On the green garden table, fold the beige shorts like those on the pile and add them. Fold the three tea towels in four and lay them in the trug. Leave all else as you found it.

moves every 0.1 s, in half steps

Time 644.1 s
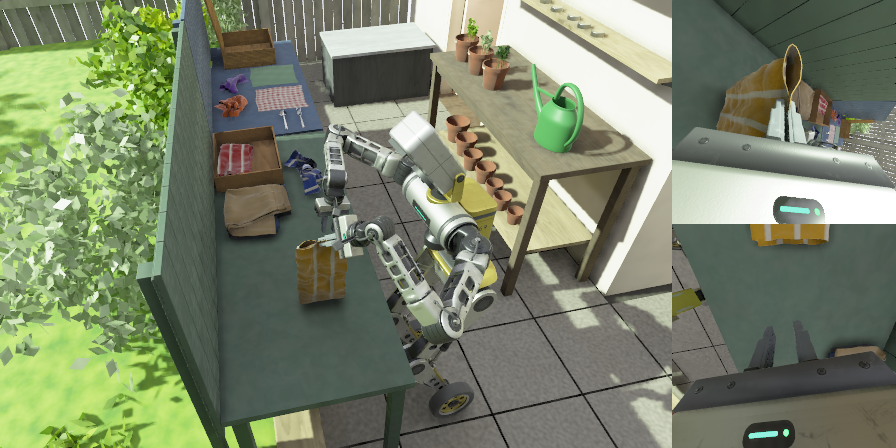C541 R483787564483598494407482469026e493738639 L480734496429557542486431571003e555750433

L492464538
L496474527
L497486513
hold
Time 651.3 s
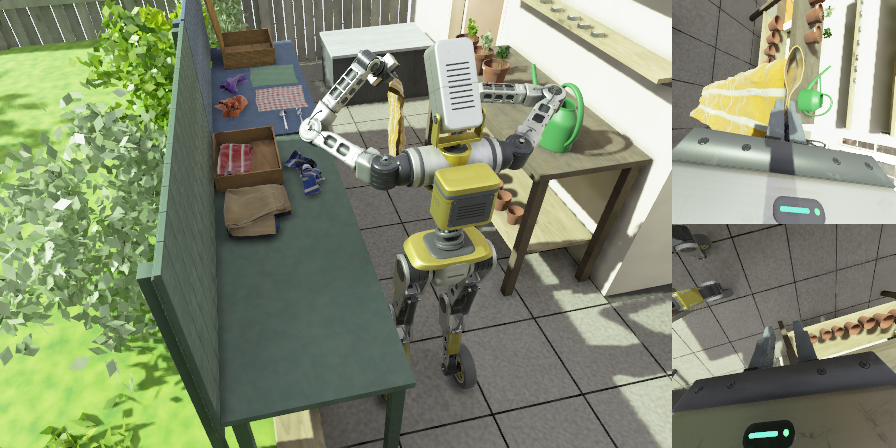C541 R610753655496598517482482597026e683704635 L549694668551557565573431504003e475711606

hold
hold
hold
hold
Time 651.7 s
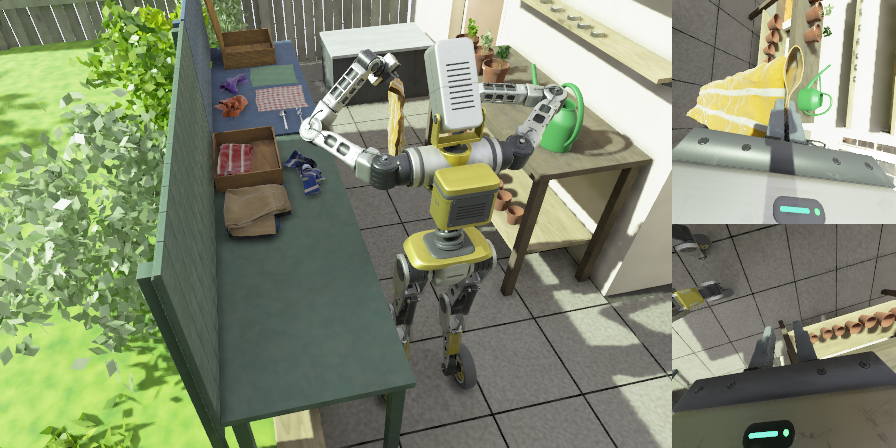C541 R610753655496598517482482597026e683704635 L549694669551557564572431504003e475711607

B503500500
B509500500
B517500500
B525500500
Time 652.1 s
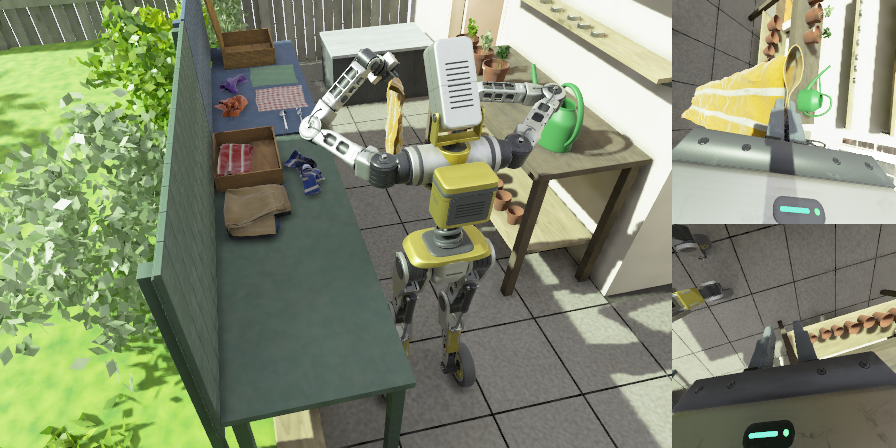C541 R609753659496598518482482597026e683704639 L549694672551557565573431504003e474711610

B532500500
B538500500
B544500500
B550500500
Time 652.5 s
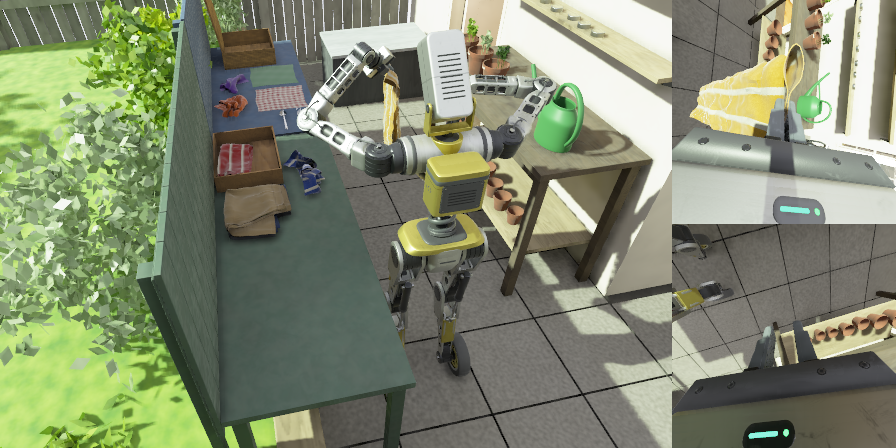C541 R606753674496598517482482597026e680704654 L546694687551557565573431504003e471711626

B556500501
B560500501
B563500501
B566500500
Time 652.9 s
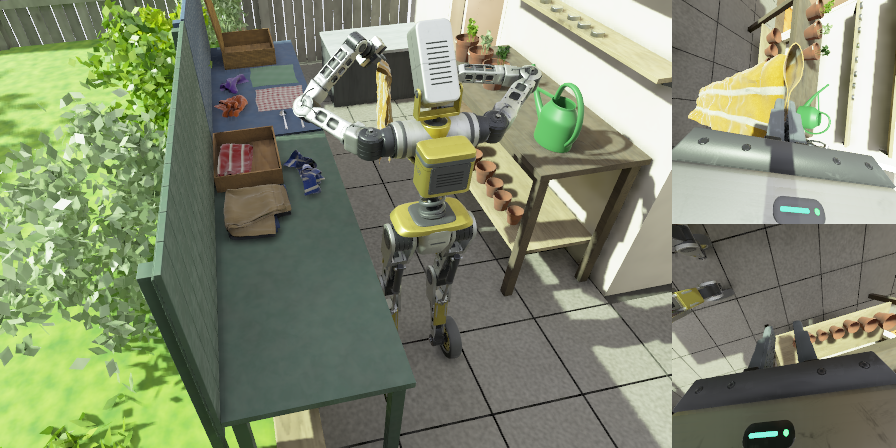C541 R601753700496598517482482597026e674704680 L540694713551557565572431504003e466711651

B569500500
B572500501
B573500501
B572500501
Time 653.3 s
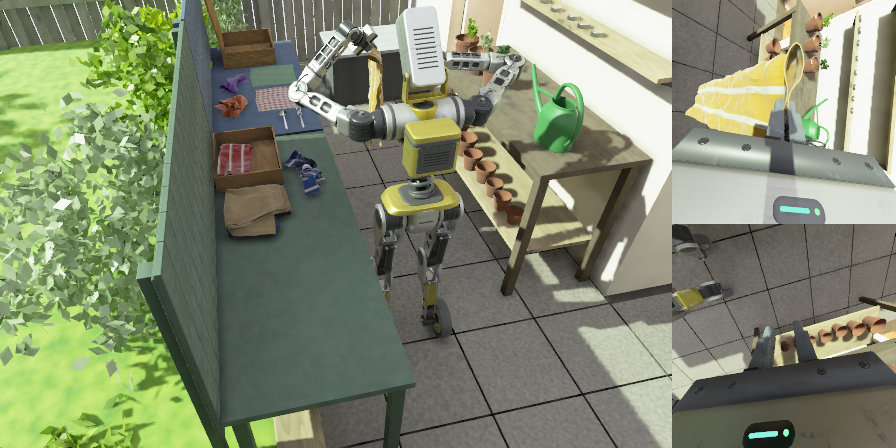C541 R595753730496598517482482597026e668704710 L534694743551557565572431504003e460711681

B571500500
B570500500
B568500501
B566500501
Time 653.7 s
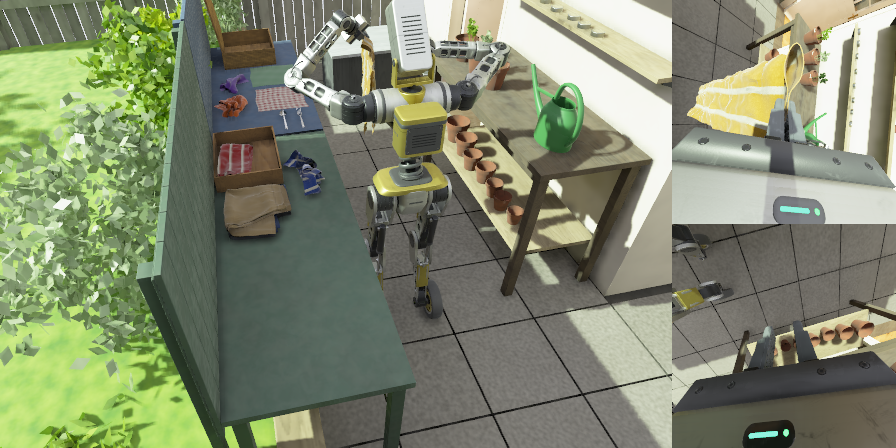C541 R589754760496598517482482597026e662704740 L528694773550557565572431504003e454711711

B562500501
B558500500
B553500500
B547500500
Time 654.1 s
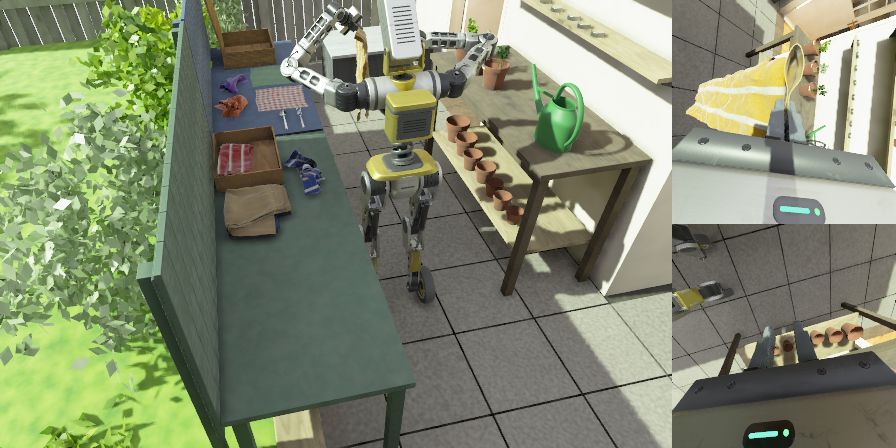C541 R584754785496598517481482597026e657704765 L523694798550557565572431504003e449711736

B541500501
B535500501
B529500500
B522500500
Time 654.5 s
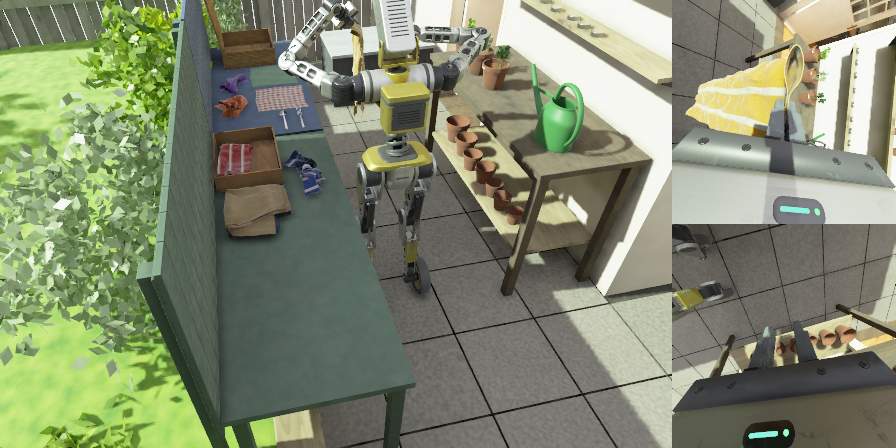C541 R580754801496598517481483597026e654704781 L520695813550557565572431504003e446711751

B514500500
B506500500
B502500504
B502500512
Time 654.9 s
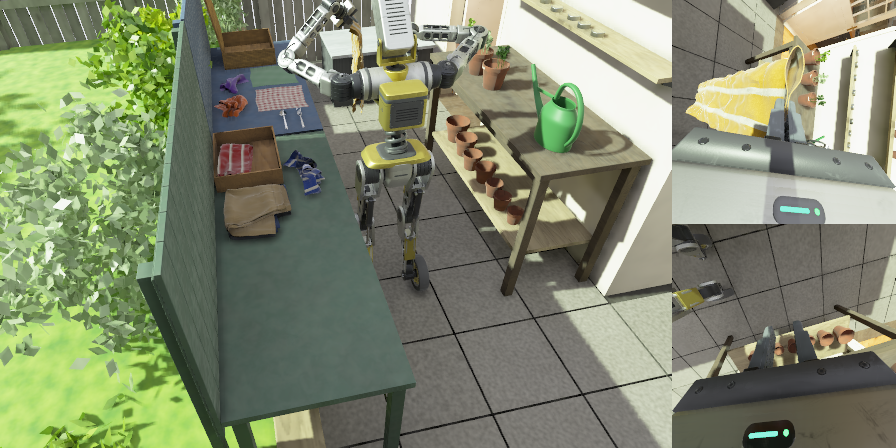C541 R579753804496598517481482597026e653704785 L519694817550557565572431505003e445711754

B504500523
B506500533
R498500501 L497500499 B508501543
B509501552
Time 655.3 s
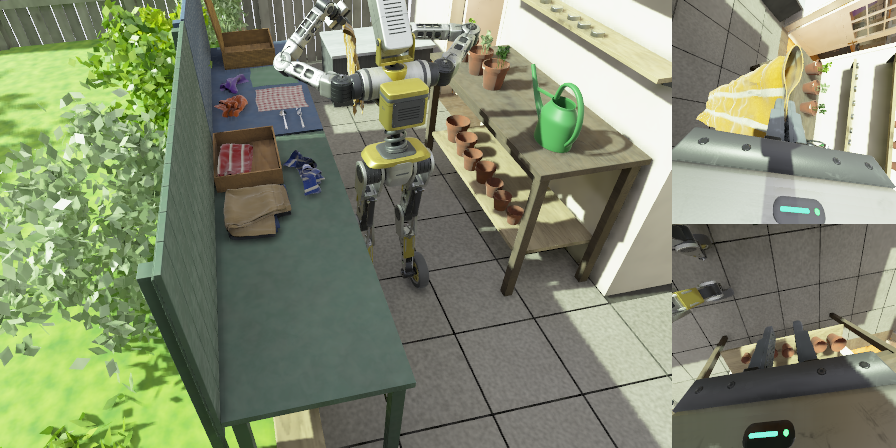C541 R569753808495598517472482594026e644704796 L508694815544557569572431511003e440711746

R497500499 B510501561
B512500567
R498500501 L497500499 B513500572
B513501576
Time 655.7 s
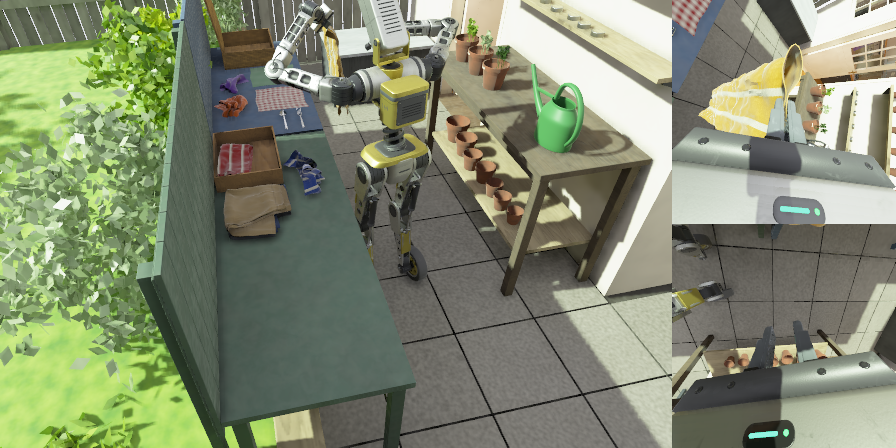C541 R547753813491598515454482587026e622704816 L485694808529557577568431525003e432712726

B513501579
B513501580
B513501579
B513501577
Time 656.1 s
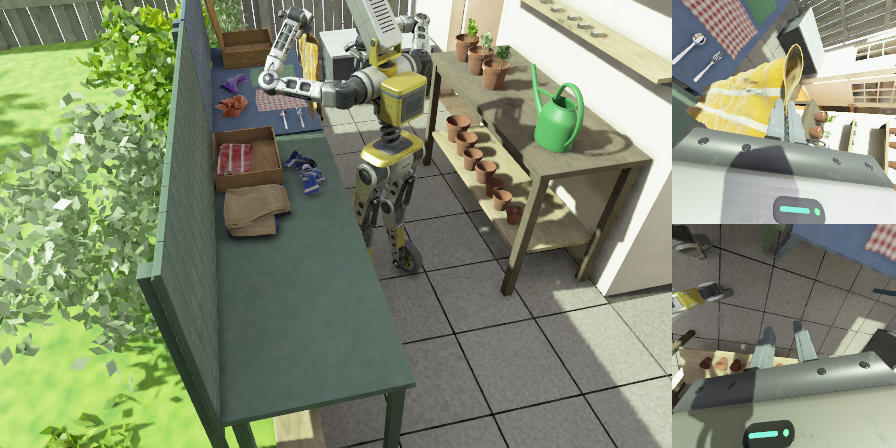C541 R519753813488598513435482574026e592704834 L460694793510557582560431540003e429712701

B513501573
L500500500500498500500 B512501568
B510501562
R502500499 B509500554
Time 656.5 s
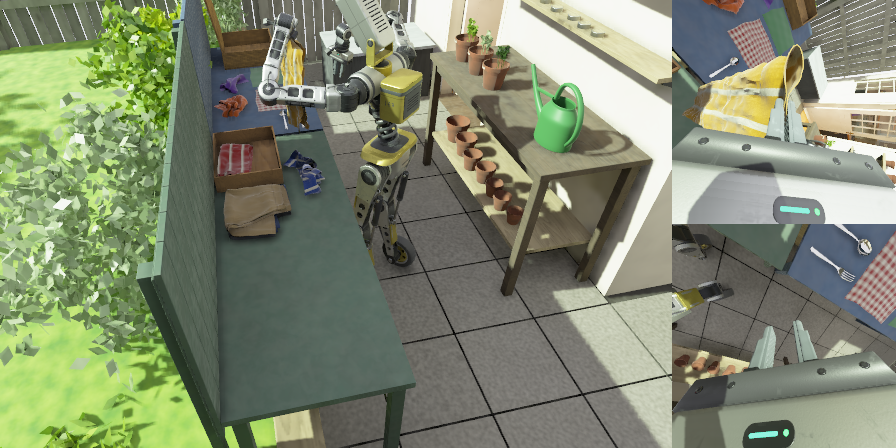C541 R495754808486598510421483558026e562704843 L442695776493557582550431552003e430712680

B508500545
L502500504 B506500536
R501500502 B504500525
B502500514
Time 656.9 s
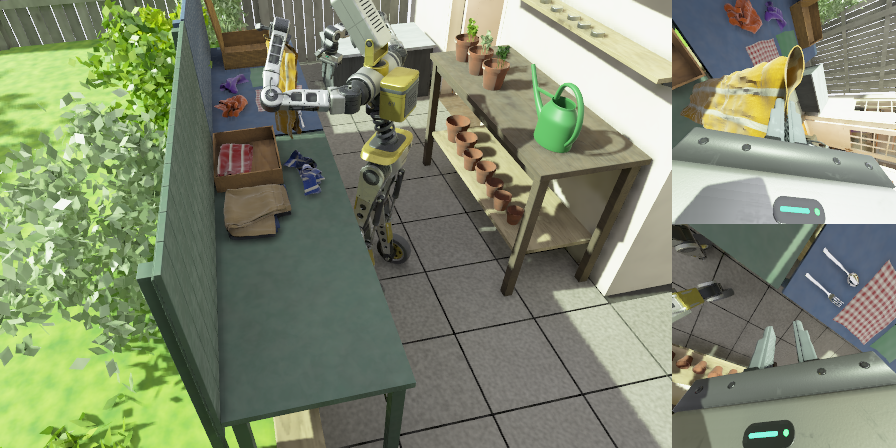C541 R483754803485598509415482549026e546704846 L434695765483557581544431558003e433711669

R504500503 L503498501
hold
hold
R499500498
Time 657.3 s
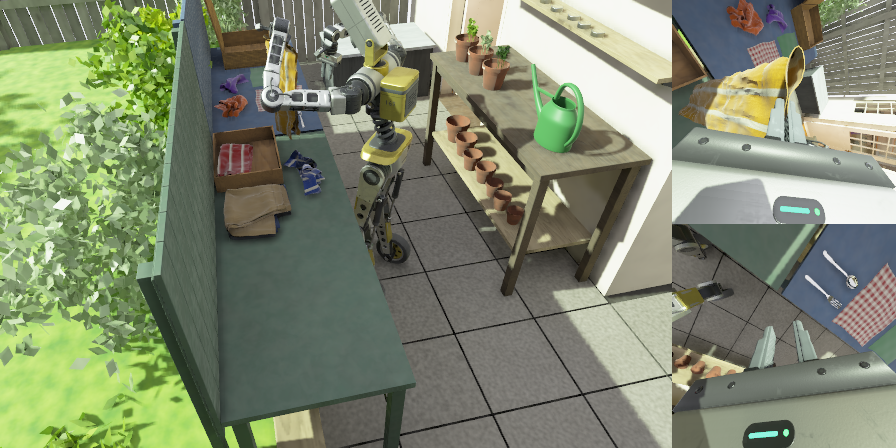C541 R483754803484598508414482548026e545704846 L434694765483557580544431558003e433711668

hold
hold
hold
hold
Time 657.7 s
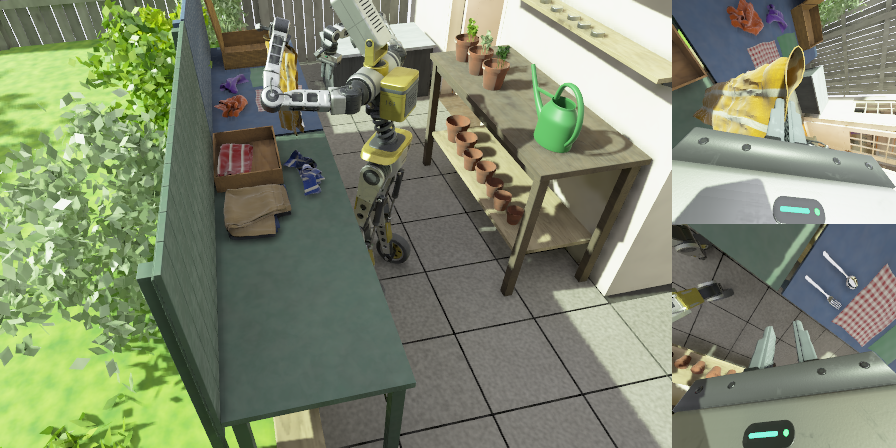C541 R483754803484598508414482548026e545704846 L434694765483557580544431558003e433711668

hold
hold
hold
hold
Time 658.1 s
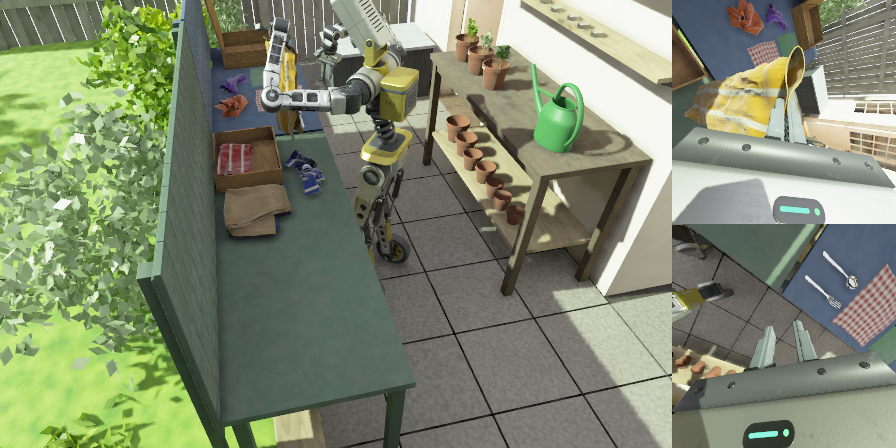C541 R483754803484598508414482548026e545704846 L434694765483557580543431558003e433711668

hold
hold
hold
hold
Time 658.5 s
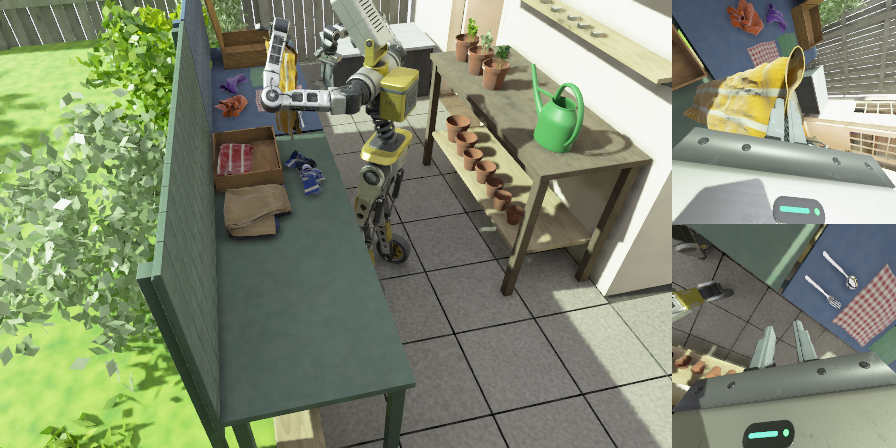C541 R483754803484598508414482548026e545704846 L434694765483557580543431558003e433711668

hold
hold
hold
hold
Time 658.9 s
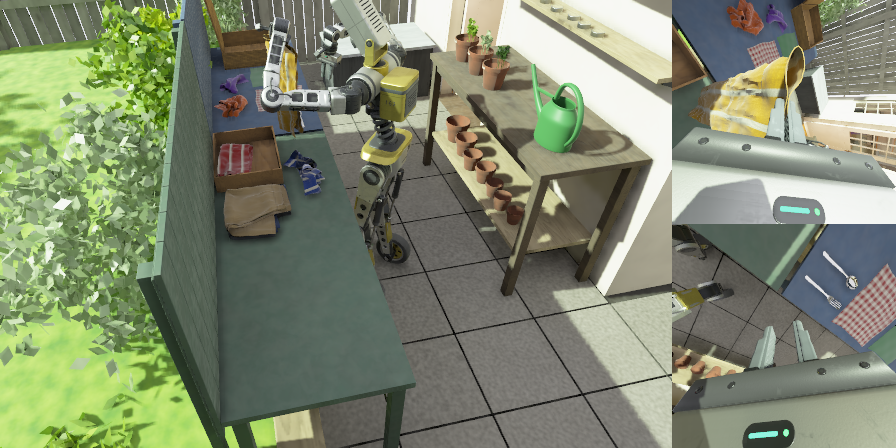C541 R483754803484598508414482548026e545704846 L434694765483557580543431558003e433711668

hold
R497500499498500501500 L492498493500498500500
R493500499495498503500 L484496486500494500500
R488500499494498505500 L475494477498490501500
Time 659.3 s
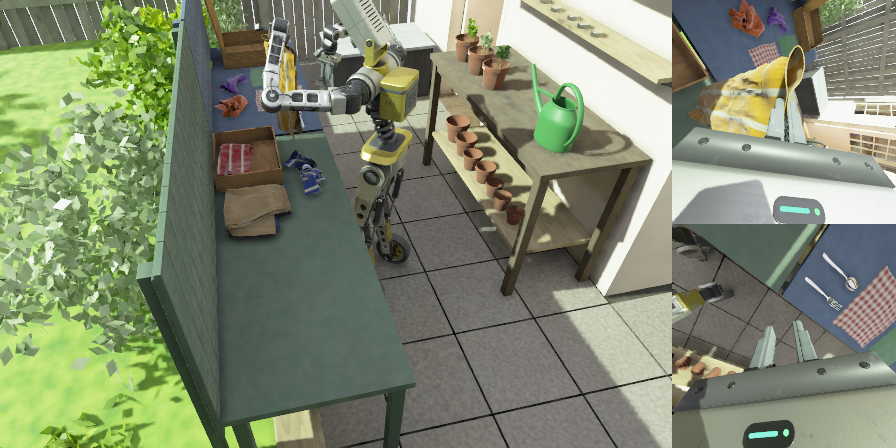C541 R482754803484598507414482548026e545704846 L432694763481557580542431559003e433711667

R487500500492498506500 L467494472497488499500
R487502500490498507500 L464494469497488499500
R486502498490498507500 L463494467498488501500
R486500498490498507500 L465494466498488501500
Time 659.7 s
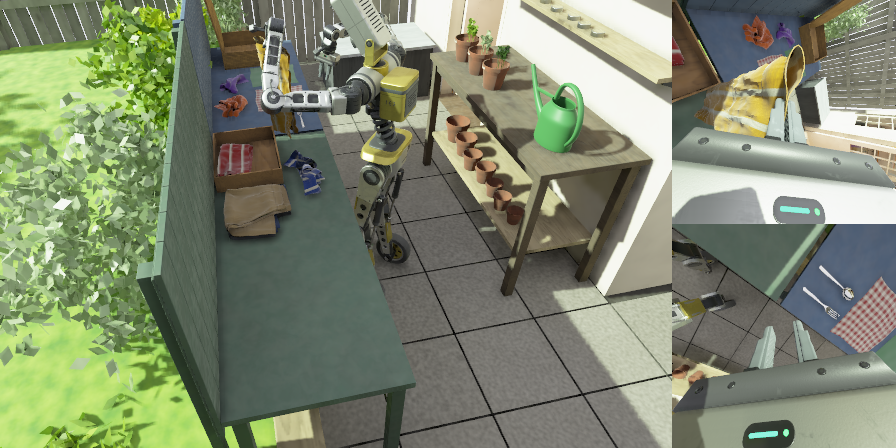C541 R479754803479598500414481548026e547706847 L424693757474558577537432563003e434711663

R486500498490496507500 L465494466498488501500
R484500499490496507500 L467496466496488502500
R484500499489498505500 L467496466496486500500
R486500498489498505500 L467496466497486499500
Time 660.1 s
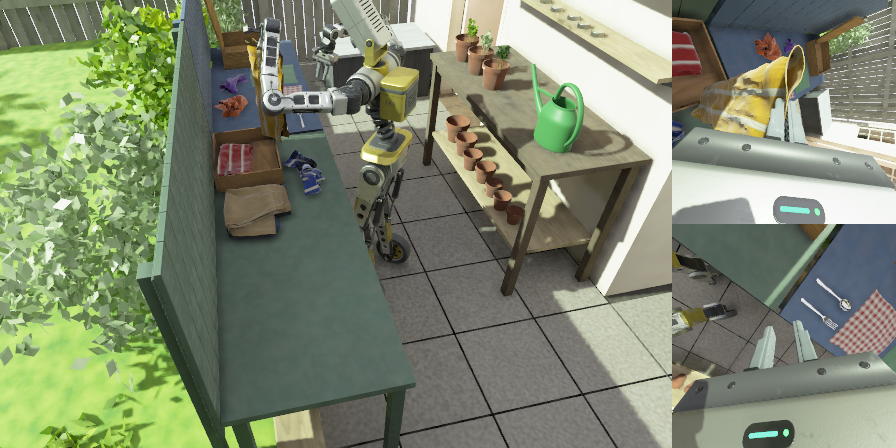C541 R476754802474596492414481548026e549708847 L417692749467560573532434568003e435710659

R487500500492498506500 L467498466498488501500
R486500498490498507500 L466498464498488501500
R486502498490496507500 L467498463497488499500
R484502499490496507500 L468498465498488501500
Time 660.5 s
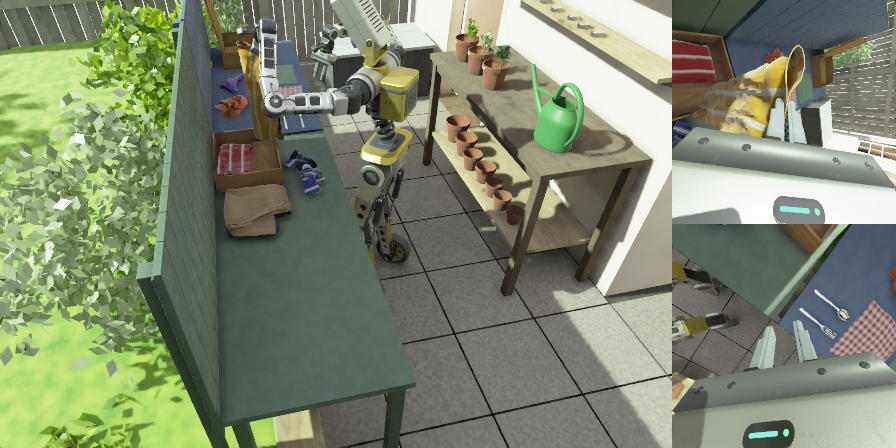C541 R473754802470594485414480547026e550710848 L410691741461561569525435572003e436710654

R484500499490498507500 L470498464498488501500
R486500498490498507500 L469498462497486499500
R486500498490498507500 L469498462497486499500
R484500499489498505500 L469500462498488501500e509498478
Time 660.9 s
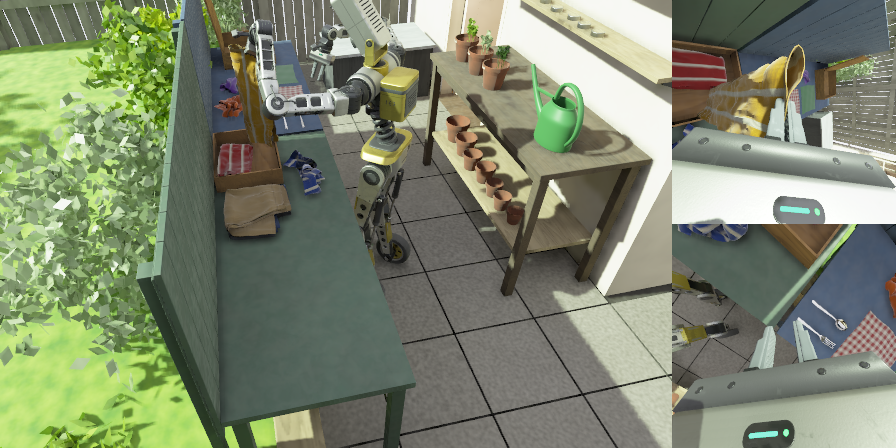C541 R469754802465591477414479547026e552712848 L403691733454562564518436575003e438710651

R484500499489498505500 L469500462496488502500e510494477
R486498498490496507500 L469500462496486502500e509494482
R487500500490498507500 L471500461498486501500e506502486
R485500501490498507500 L471500461498488501500e506502486
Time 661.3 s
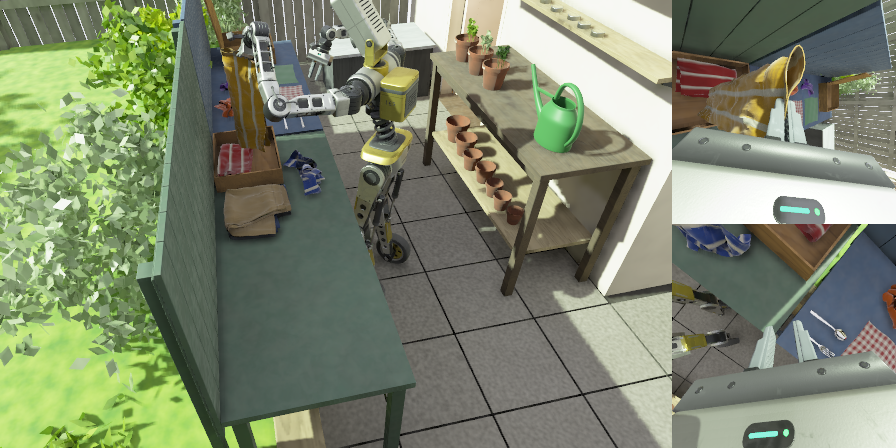C541 R466754802461587470415479547026e552714848 L397691725448562558512438577003e439710647

R484500499490498507500 L471500461497488499500
R486500498490498507500 L471500461497486499500
R487498500490498507500 L473500460498486501500
R487498500492496506500 L474500459498486501500
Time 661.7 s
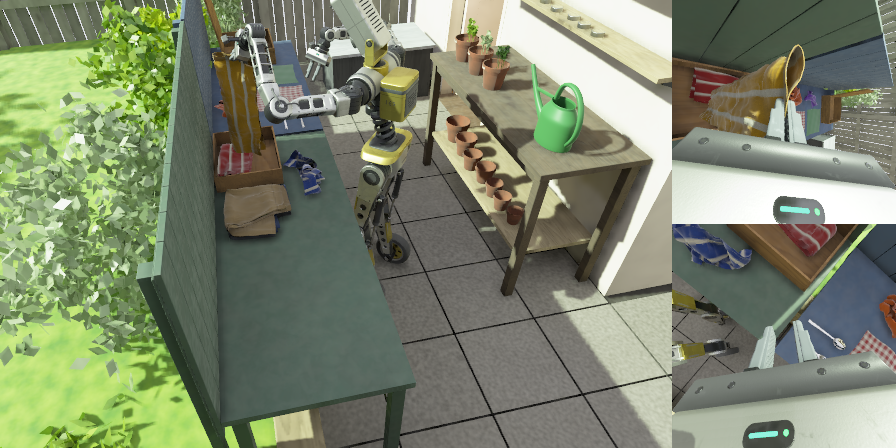C541 R463754802457582463415477547026e553716849 L390691717443563552505439579003e441710644

R486500498491498505500 L474502457498488501500
R484500499493498504500 L474502457497488499500
R484500499494498505500 L476502458497488499500
R486500498492498506500 L476502458496486502500
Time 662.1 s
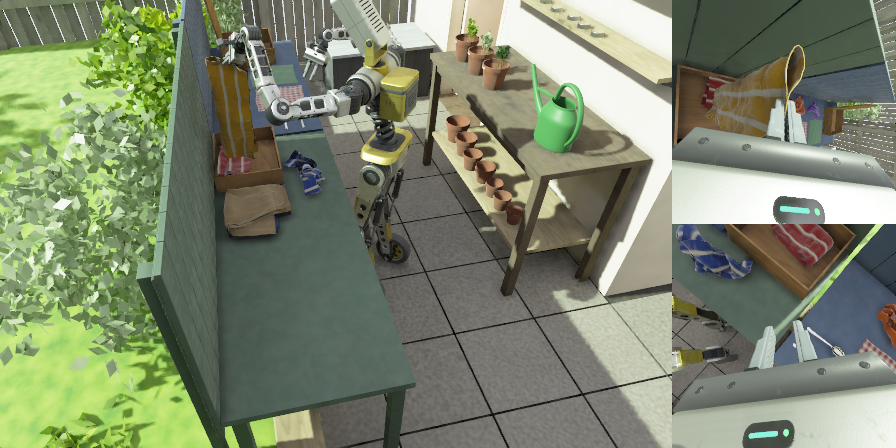C541 R459754801455579457415477547026e552718848 L385691707438564546497440580003e442710641

R487500500492498506500 L478504457496486502500
R487498500490498507500 L478506457498486501500
R486500498490496507500 L477508460497484499500
R490498498490496507500 L483516471496484500500
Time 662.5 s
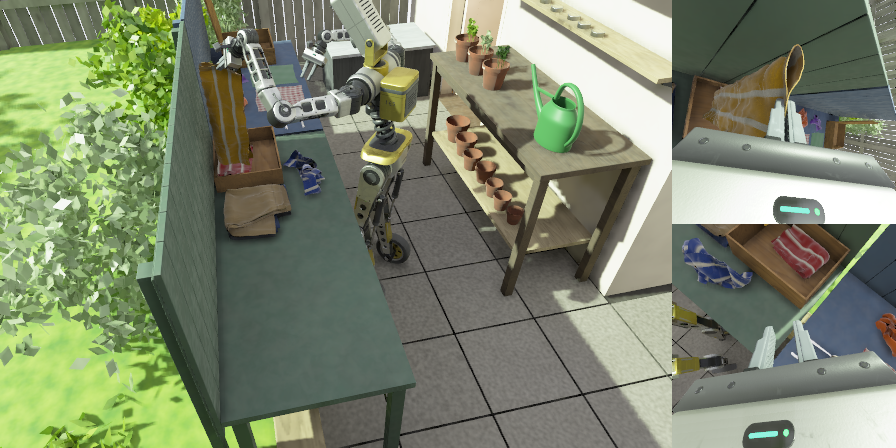C541 R456754801452573451415476547026e551720848 L380693698433564537489442580003e444711638

R496500500491498505500 L492526484493486499500
R498498501495500503500 L498536492493492499500
Re503494501 L501540497493498499500
L499536498
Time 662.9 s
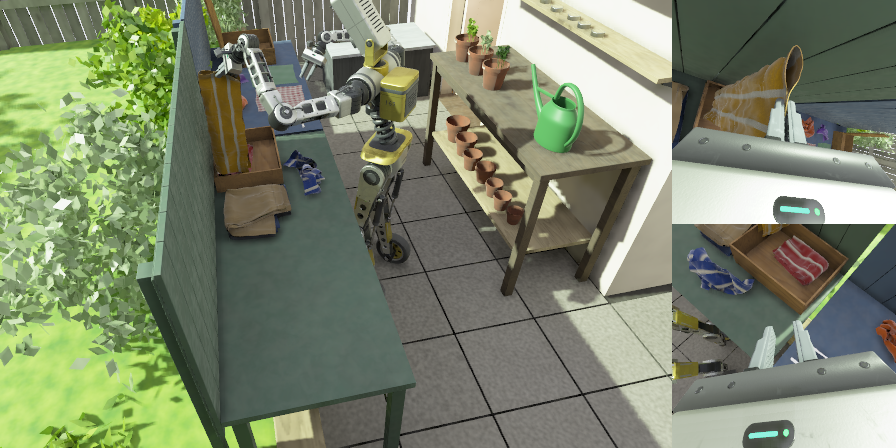C541 R456753801451570448415476547026e552721849 L379700696431566530484446583003e445713636

L498528501497500499500
L501514502
hold
hold
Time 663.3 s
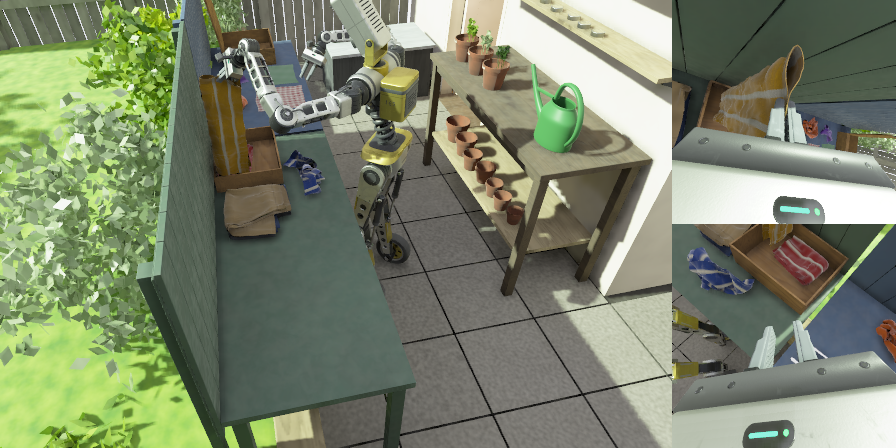C541 R456753801451570448415476547026e552721849 L379703696431567529484447583003e446715635

L500500500
hold
hold
hold
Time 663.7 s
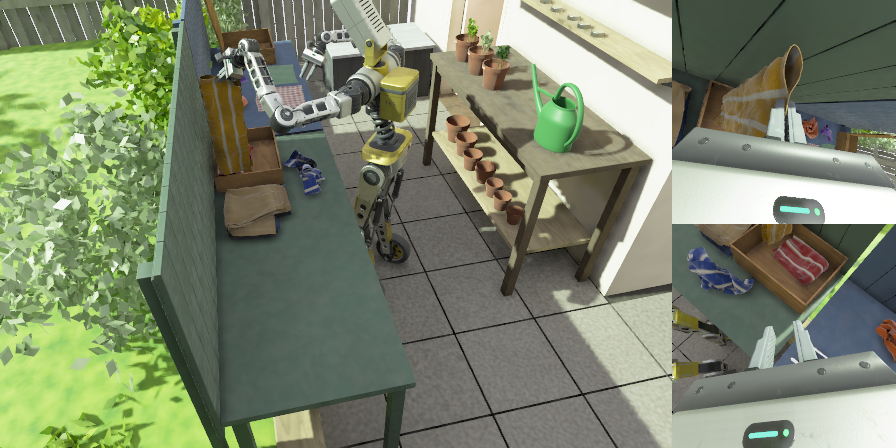C541 R456753801451570448415476547026e552721849 L379703696431567529484447583003e446715635

hold
hold
hold
hold
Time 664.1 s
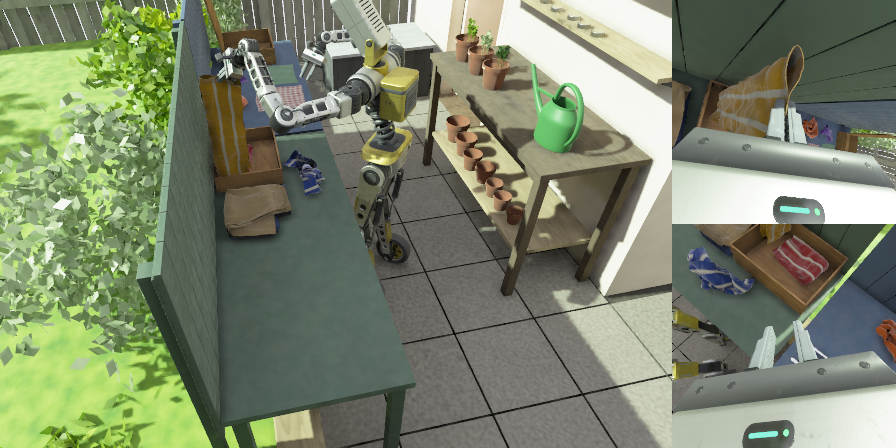C541 R456753801451570448415476547026e552721849 L379703696431567529484447583003e446715635

hold
hold
hold
hold
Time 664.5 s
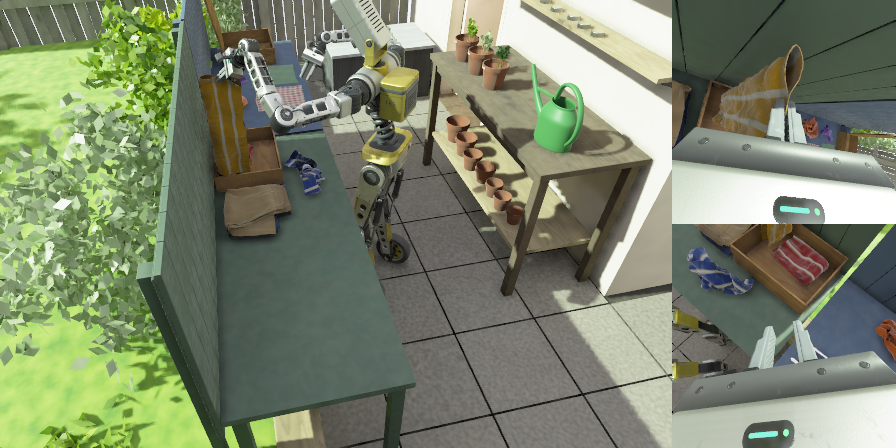C541 R456753801451570448415476547026e552721849 L379703696431567529484447583003e446715635

hold
hold
hold
hold
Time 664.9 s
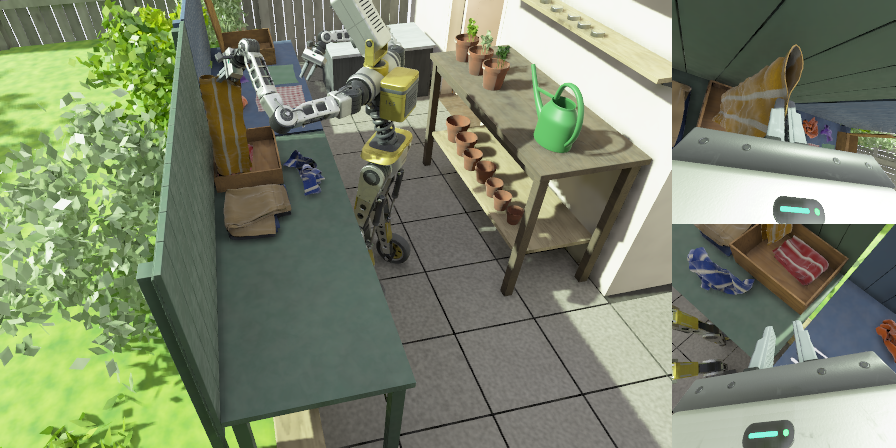C541 R456753801451570448415476547026e552721849 L379703696431567529484447583003e446715635

hold
hold
hold
hold
